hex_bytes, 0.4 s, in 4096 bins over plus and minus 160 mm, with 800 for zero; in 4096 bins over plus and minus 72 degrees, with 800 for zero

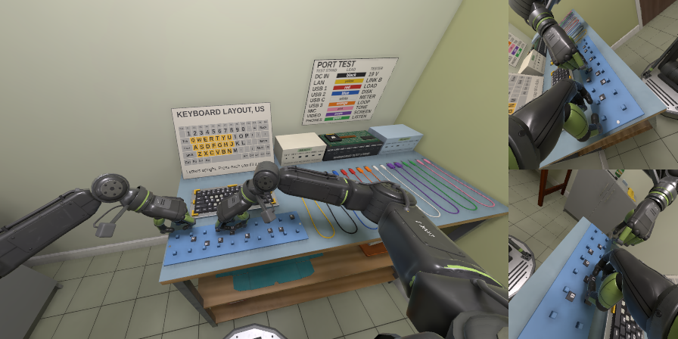R -67 491 294, 0 100 1, -98 0 -18, 4, tips 18 33 106, 18 59 108, 6 44 64, -10 42 57, -21 41 51. L -230 481 281, 0 100 -1, -98 0 -20, 11, tips 18 -29 106, 17 -66 108, 7 -43 74, -10 -40 66, -22 -39 59. Base. Camera 516, 0 64 77, 100 0 0

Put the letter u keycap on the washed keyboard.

2DE7328088038057F0FFF8008008008008008008008008008008008008008008007F75F6829800800800E3F800800800800800800800800800800800800800800800800800800
